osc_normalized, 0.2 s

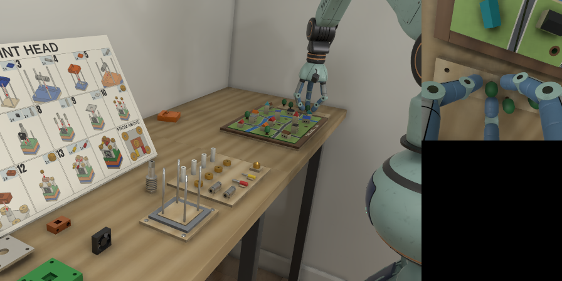R 343 -434 31, 0 1 -100, 98 -18 0, 25, tips 0 -21 146, 18 10 146, -18 10 147. Base. Camera 10 850 380, 45 -82 -36, -86 -50 7

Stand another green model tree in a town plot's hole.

[0.003, -0.002, -0.003, 0.000, 0.000, 0.000, 0.64, 0.000, 0.000, 0.000, 0.000, 0.000, 0.000, 0.000, 0.000, 0.000, 0.000, 0.000, 0.000]
